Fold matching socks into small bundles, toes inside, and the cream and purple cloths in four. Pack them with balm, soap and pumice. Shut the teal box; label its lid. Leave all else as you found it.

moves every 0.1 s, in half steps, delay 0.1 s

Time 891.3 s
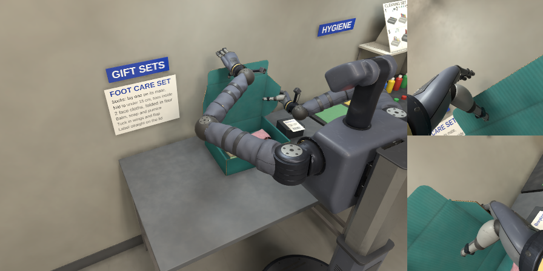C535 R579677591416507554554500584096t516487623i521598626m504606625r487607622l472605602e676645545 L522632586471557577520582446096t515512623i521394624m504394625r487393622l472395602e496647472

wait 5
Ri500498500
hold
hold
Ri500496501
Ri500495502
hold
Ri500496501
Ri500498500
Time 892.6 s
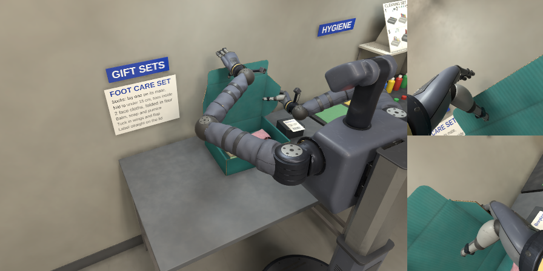C535 R579677591416507554554500584096t516487623i521597627m504606625r487607622l472605602e676645545 L522632586471557577520582446096t515512623i521394624m504394625r487393622l472395602e496647472

Ri500500499
Ri500501499
hold
hold
Ri500498501
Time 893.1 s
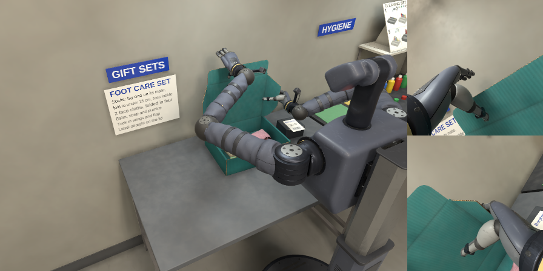C535 R579677591416507554554500584096t516487623i521599626m504606625r487607622l472605602e676645545 L522632586471557577520582446096t515512623i521394624m504394625r487393622l472395602e496647472

Ri500497501
Ri500496501
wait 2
Ri500496501 L500502500
L499506502498500499500
L496510503
L496510503
L496510503498500499500
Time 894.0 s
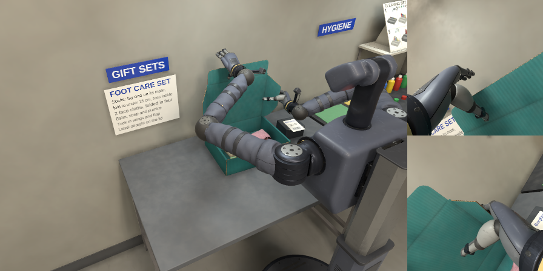C535 R579677591416507554554500584096t516487623i521597626m504606625r487607622l472605602e676645545 L522633586471558576520581446096t515512623i521394624m504394625r487393622l472395602e496648472

L496510503
Ri499497500 L496510503e500500500
L498510504e500498500
L496508503498500499500
Ri500495501 L497510501
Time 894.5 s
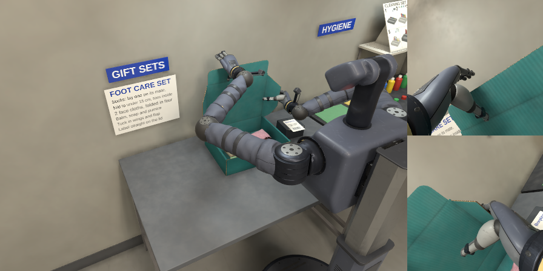C535 R579677591416507554554500584096t516487623i520597626m504606625r487607622l472605602e676645545 L521636588471559575520581445096t515512623i521394624m504394625r487393622l472395602e496648472

Ri500494502 L497510501
L498510504498500499500
Ri500496501 L498508504
Ri500498500 L499510502
Ri500499500 L497510501
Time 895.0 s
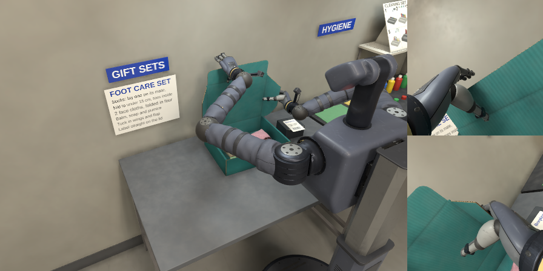C535 R579677591416507554554500584096t516487623i521595627m504606625r487607622l472605602e676645545 L521639588471560575521580444096t515512623i521394624m504394625r487393622l472395602e496649472

Ri500500499 L496510503498500499500
L496510503
L499510502
Ri500499501 L499510502
Ri500498501 L499510502
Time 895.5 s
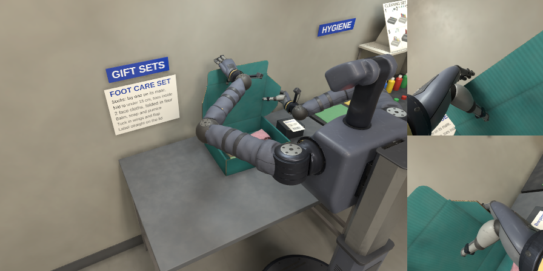C535 R579677591416507554554500584096t516487623i521597626m504606625r487607622l472605602e676645545 L520642589472561574521579443096t515512623i521394624m504394625r487393622l472395602e496650472

Ri500497501 L499510502
L499510502
L499510502
L499512502
L499512502
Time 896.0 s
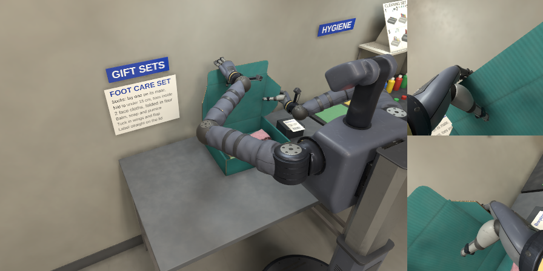C535 R579677591416507554554500584096t516487623i521597626m504606625r487607622l472605602e676645545 L520645590472561574521579443096t515512623i521394624m504394625r487393622l472395602e497652472

L499510502
L499510502
L499510502
L499506502
hold
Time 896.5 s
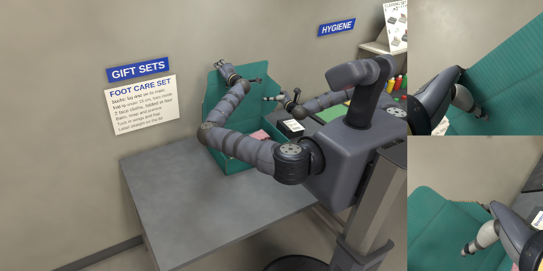C535 R579677591416507554554500584096t516487623i521597626m504606625r487607622l472605602e676645545 L520648591472561574521579443096t515512623i521394624m504394625r487393622l472395602e497654473

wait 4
L499502497503500499500l499501501
L499502497506500501500
L499504497510500503500e497508496
L500506496512500503500
L500506496514500503500
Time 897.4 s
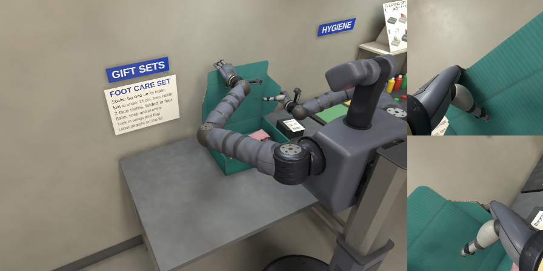C535 R579677591416507554554500584096t516487623i521596626m504606625r487607622l472605602e676645545 L520648590471558576520582446096t515513623i521394624m504394625r487393622l471395602e497655472

L499506497514500503500l501501501
L499508497514500503500
L500510496514500503500t501498501
L500510496514498503500
L499512497514498503500
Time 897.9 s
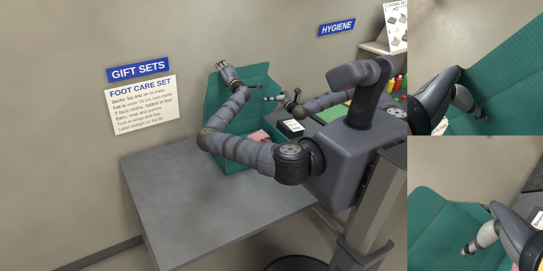C535 R579677591416507554554500584096t516487623i520596626m504606625r487607622l472605602e676645545 L521647589469547583516588456096t514514622i521394624m504394625r487393622l472396602e496660471

Ri501499500 L498512499513500504500t501497501
L499514497516500503500t501496501
L499514497516498503500
Ri500498501 L498516499516498503500t501496502
L498516499516500503500t501496502l499501500
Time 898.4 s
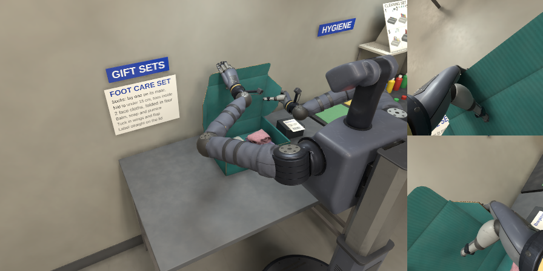C535 R579677591416507554554500584096t516487623i521596626m504606625r487607622l472605602e676645545 L521647587467537587513593465096t515514622i521394624m504394625r487393622l472396602e496664469

L498518499516500503500t501495502
Ri500500499 L497518501516500503500e505520498
Ri500501499 L497520501517500502500e507520499
Ri500502499 L497520501519500503500
Ri500501500 L498522504517500502500
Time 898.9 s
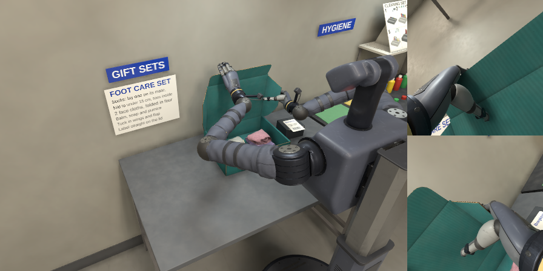C535 R579677591416507554554500584096t516487623i521596626m504606625r487607622l472605602e676645545 L522647585466526590508597475096t515513623i521394624m504394625r487393622l472396602e496668468

L497524501517500502500t501496501
Ri499498501 L497524501517500502500
L497526501513500502500t501499500
Ri499497501 L499526502509500500500
L497524501507500499500t499503499l499500500
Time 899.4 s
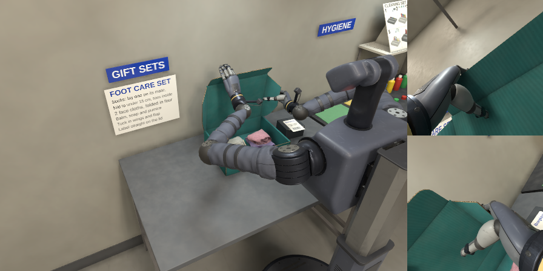C535 R579677591416507554554500584096t516487623i521598626m504606625r487607622l472605602e676645545 L523649583464512593503599488096t516508624i521394624m504394625r487393622l472396602e498672467

Ri500498500 L498524499507500499500t499503499
Ri500499500 L498524499507500499500t499503499
L500522500505502498500i501500500l499500500
L499518502t500501500
hold
